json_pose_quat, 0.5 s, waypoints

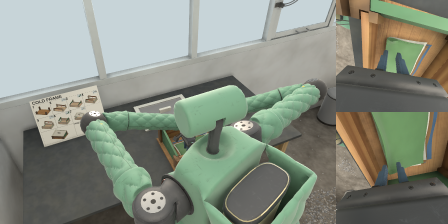R 385 -463 73, 2 -1 -100, 94 -33 2, 25. L 445 -293 73, 2 -1 -100, 94 -33 2, 23. Base. Camera -295 489 1235, 58 -51 -63, -67 -74 -3
{"right": {"position": [0.385, -0.463, 0.073], "rotation": [0.010, 0.815, 0.579, 0.006], "gripper": 0.025}, "left": {"position": [0.445, -0.293, 0.073], "rotation": [0.010, 0.815, 0.579, 0.006], "gripper": 0.023}, "base": [0.000, 0.000, 0.000]}

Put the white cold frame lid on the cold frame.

{"right": {"position": [0.395, -0.467, 0.110], "rotation": [0.001, 0.813, 0.582, -0.002], "gripper": 0.030}, "left": {"position": [0.455, -0.296, 0.109], "rotation": [0.002, 0.815, 0.579, -0.001], "gripper": 0.027}}
